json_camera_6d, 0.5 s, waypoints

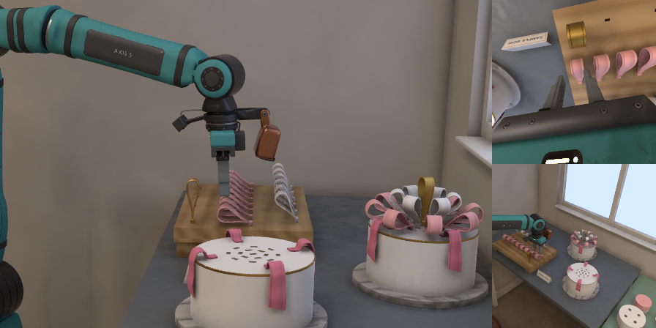R -44 48 1649, 3 98 20, -5 -20 98, 33. Base. Camera 521, 3 -98 -20
{"arm": {"position": [-0.044, 0.048, 1.649], "rotation": [-0.998, 0.041, -0.041, -0.048, -0.195, 0.980], "gripper": 0.033}, "base": [0.000, 0.000, 0.000]}

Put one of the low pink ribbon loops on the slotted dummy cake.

{"arm": {"position": [-0.046, 0.097, 1.666], "rotation": [-0.999, 0.032, 0.018, 0.011, -0.203, 0.979], "gripper": 0.033}, "base": [0.000, 0.000, 0.000]}
